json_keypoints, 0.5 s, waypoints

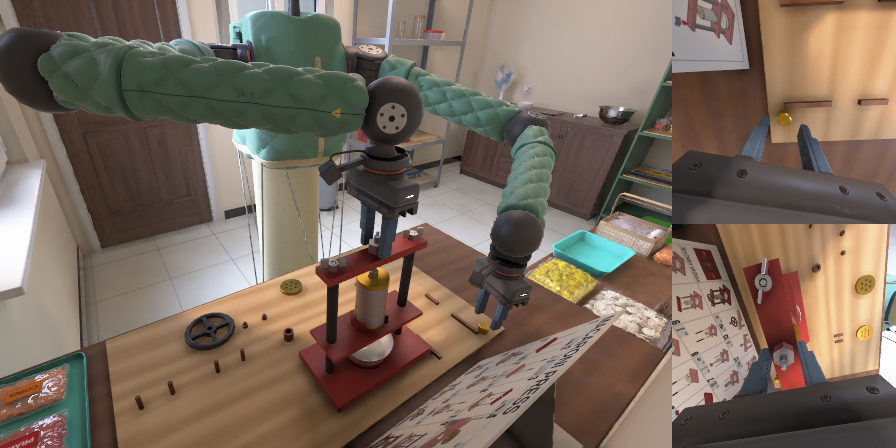R 803 -69 277, 0 0 -100, -98 -22 0, 35. L 833 208 53, 0 0 -100, -100 4 0, 39. Base. Camera 1212 -306 571, -81 33 -49, 36 93 3
{"right": {"points": [803.2, -69.0, 397.2, 829.9, -63.3, 277.1, 775.8, -75.4, 277.3]}, "left": {"points": [832.8, 208.8, 173.5, 803.3, 209.6, 53.5, 861.9, 207.4, 53.4]}, "base": [0.0, 0.0, 0.000]}

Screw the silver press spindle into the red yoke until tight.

{"right": {"points": [803.7, -67.8, 397.3, 808.9, -41.5, 277.1, 796.6, -95.5, 277.5]}, "left": {"points": [833.0, 208.5, 173.4, 803.5, 209.4, 53.5, 862.0, 207.2, 53.3]}}
